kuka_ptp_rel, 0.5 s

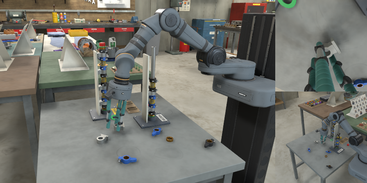R joints 19 -9 49 91 -10 35 84, 666 -137 39, 16 -4 -99, -96 22 -17, 38. Torso joints 665. Base. Camera 1031 709 529, -47 -82 -34, -87 49 1

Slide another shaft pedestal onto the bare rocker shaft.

PTP_REL {A1 1.76, A2 -2.43, A3 0.23, A4 -0.34, A5 -0.26, A6 0.15, A7 0.81}
GRIP(32.0)
SET_torso({t1 28.2})
